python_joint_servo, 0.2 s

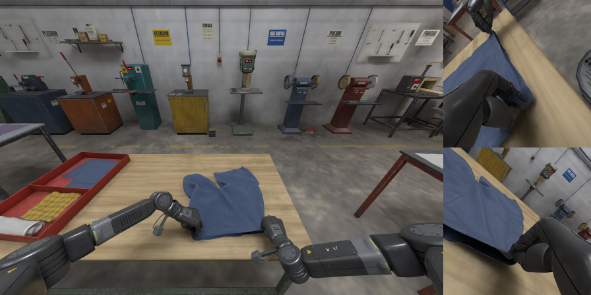R joints 64 48 -118 114 -20 -68 114, 437 -190 848, 41 0 -91, 91 5 41, 0, tips 11 50 122, 22 48 125, 2 54 128, -13 47 122, -28 49 109. L joints 50 38 -72 82 94 -56 -62, 436 124 826, 0 0 -100, 0 100 0, 0, tips 12 -50 119, 22 -58 126, 2 -58 127, -12 -49 122, -28 -51 109. Torso joints 384. Base. Camera 82 -1 1497, 84 -1 -54, -1 -100 0
right.servo_j([1.115, 0.844, -2.058, 1.989, -0.355, -1.183, 1.994])
right.gripper.move(0.000)
right.move_thumb(0.011, 0.050, 0.122)
right.move_index(0.022, 0.048, 0.125)
right.move_middle(0.002, 0.054, 0.128)
right.move_ring(-0.013, 0.047, 0.122)
right.move_little(-0.028, 0.049, 0.109)
left.servo_j([0.871, 0.669, -1.257, 1.428, 1.635, -0.973, -1.079])
left.gripper.move(0.000)
left.move_thumb(0.012, -0.050, 0.119)
left.move_index(0.022, -0.058, 0.126)
left.move_middle(0.002, -0.058, 0.127)
left.move_ring(-0.012, -0.049, 0.122)
left.move_little(-0.028, -0.051, 0.109)
torso.move(0.384)
base.move(0.000, 0.000, 0.000)

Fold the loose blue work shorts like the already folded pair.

right.servo_j([1.115, 0.845, -2.057, 1.989, -0.349, -1.180, 1.991])
right.move_thumb(0.021, 0.084, 0.100)
right.move_index(0.018, 0.025, 0.113)
right.move_middle(0.005, 0.035, 0.118)
right.move_ring(-0.013, 0.048, 0.122)
left.servo_j([0.860, 0.662, -1.257, 1.413, 1.633, -0.964, -1.092])
left.move_thumb(0.020, -0.077, 0.103)
left.move_index(0.020, -0.032, 0.114)
left.move_middle(0.005, -0.044, 0.119)
